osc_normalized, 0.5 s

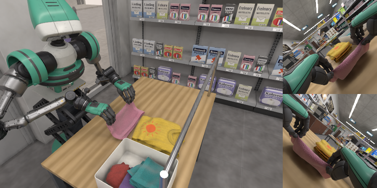R 488 -120 88, 44 12 -89, 86 24 45, 4, tips 16 40 122, 20 58 125, 4 59 125, -13 55 122, -27 57 109. L 483 52 91, 42 -13 -90, -86 24 -44, 1, tips 15 -43 122, 21 -58 125, 4 -58 125, -12 -54 121, -27 -56 109. Base. Camera 931 -614 666, -40 74 -55, 89 46 -2

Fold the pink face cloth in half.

[-0.153, -0.012, -0.138, -0.060, 0.190, 0.020, 1.00, 0.000, 0.000, 0.000, 0.000, 0.000, 0.000, 0.000, 0.000, 0.000, 0.000, 0.000, 0.000, 0.000, 0.000, 0.000, -0.156, -0.009, -0.136, 0.058, 0.199, -0.027, 0.99, 0.000, 0.000, 0.000, 0.000, 0.000, 0.000, 0.000, 0.000, 0.000, 0.000, 0.000, 0.000, 0.000, 0.000, 0.000, 0.000, 0.000, 0.000]
